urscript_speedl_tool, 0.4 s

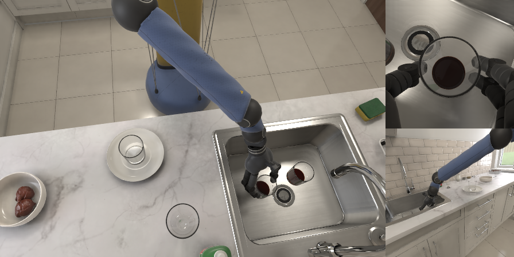R 307 964 225, 31 82 -48, -84 0 -54, 69, tips 0 -48 177, 15 44 178, -15 44 178. Camera 1772, 3 90 43, 100 -3 0

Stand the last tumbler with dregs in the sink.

speedl(in_tool([0.020, 0.000, -0.053, 0.00, 0.00, 0.00]), a=5)
rq_move(114)
set_thumb([0.000, -0.028, 0.000])
set_index([0.000, 0.026, -0.001])
set_middle([0.000, 0.028, -0.001])
